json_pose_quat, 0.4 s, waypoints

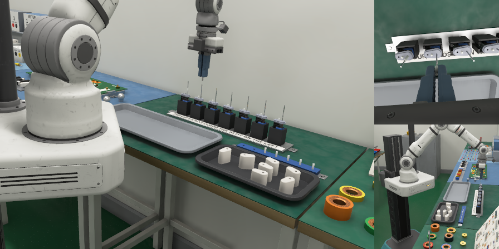R 481 410 968, 0 0 -100, 58 -81 0, 4. Base. Camera 97 -739 1212, 27 90 -33, 96 -26 7
{"arm": {"position": [0.481, 0.410, 0.968], "rotation": [0.001, 0.952, 0.306, -0.002], "gripper": 0.004}, "base": [0.000, 0.000, 0.000]}

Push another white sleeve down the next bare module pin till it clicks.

{"arm": {"position": [0.480, 0.409, 0.958], "gripper": 0.000}}
